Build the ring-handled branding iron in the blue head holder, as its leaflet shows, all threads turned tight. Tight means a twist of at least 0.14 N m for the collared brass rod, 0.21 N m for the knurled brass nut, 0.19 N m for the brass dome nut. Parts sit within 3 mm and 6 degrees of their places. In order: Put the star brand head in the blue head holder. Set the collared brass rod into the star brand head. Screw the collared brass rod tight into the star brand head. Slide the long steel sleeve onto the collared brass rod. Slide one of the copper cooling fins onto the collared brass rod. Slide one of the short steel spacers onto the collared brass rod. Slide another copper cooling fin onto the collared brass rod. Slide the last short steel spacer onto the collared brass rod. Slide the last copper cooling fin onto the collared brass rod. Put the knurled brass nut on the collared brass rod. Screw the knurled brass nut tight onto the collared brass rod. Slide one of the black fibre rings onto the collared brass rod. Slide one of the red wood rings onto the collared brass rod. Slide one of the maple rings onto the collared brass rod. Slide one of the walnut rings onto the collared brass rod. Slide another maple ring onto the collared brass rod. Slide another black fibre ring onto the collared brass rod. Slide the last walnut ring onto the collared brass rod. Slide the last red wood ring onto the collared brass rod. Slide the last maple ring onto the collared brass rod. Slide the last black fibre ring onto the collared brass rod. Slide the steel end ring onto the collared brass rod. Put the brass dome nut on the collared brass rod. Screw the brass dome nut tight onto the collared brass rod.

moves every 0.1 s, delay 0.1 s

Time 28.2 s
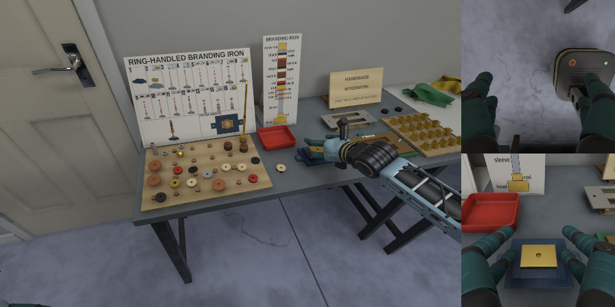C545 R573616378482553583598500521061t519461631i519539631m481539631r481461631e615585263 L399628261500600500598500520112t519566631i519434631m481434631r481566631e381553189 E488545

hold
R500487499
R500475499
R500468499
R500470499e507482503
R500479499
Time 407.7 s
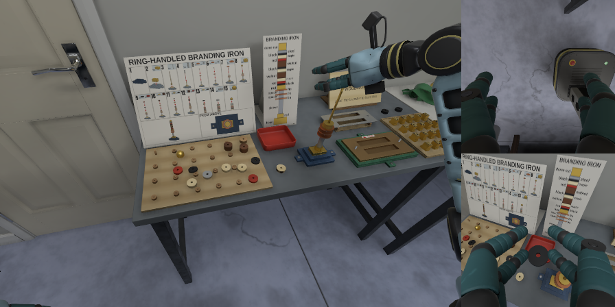C545 R559555372454552572584500554024t519479631i519520631m481521631r481479631e604583285 L399628260500600500598500520112t519566631i519434631m481434631r481566631e381553189 E488545

R535501512
R531504510
R524508507
R515511504
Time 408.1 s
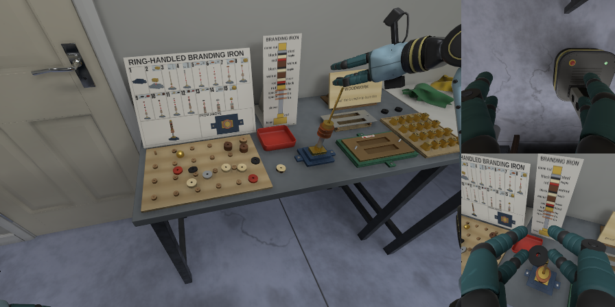C545 R571555376455552572585499553024t519479631i519520631m481521632r481479631e606581284 L399628260500600500598500520112t519566631i519434631m481434631r481566631e381553189 E488545

R507510501500501500500m500495498r500505498
R502507500
hold
hold
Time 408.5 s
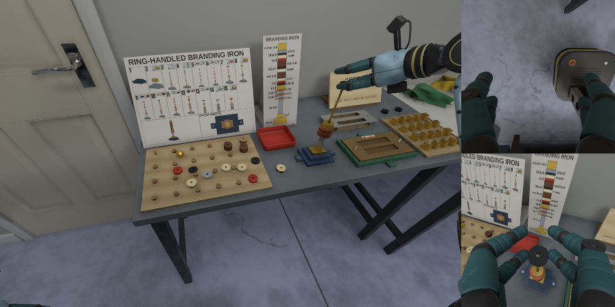C545 R574558377455552573585499553024t519479631i519520631m481521631r481479631e606582283 L399628260500600500598500520112t519566631i519434631m481434631r481566631e381553189 E488545

hold
Rr500505499
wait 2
R499499498
hold
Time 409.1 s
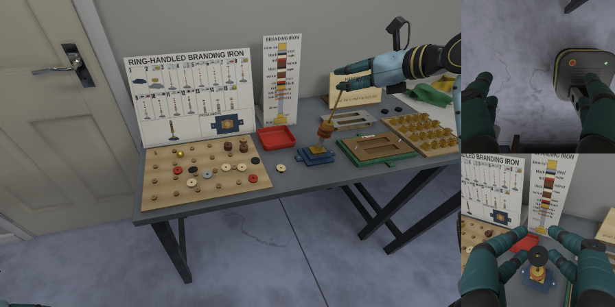C545 R573559377456552573585499552024t519479631i519520631m481521631r481479631e606583283 L399628260500600500598500520112t519566631i519434631m481434631r481566631e381553189 E488545

hold
R500499499
hold
Rm500495499
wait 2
R499500500
R499501501
